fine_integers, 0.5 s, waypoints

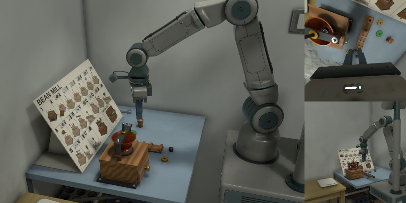R 485 70 170, 0 0 -100, 38 -92 0, 17. Camera 169 1090 767, 23 -86 -46, -97 -26 1
48506,6998,17040,-30795,-6093,16,1675

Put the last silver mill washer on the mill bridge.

49481,17337,23357,-30619,-7122,12,43
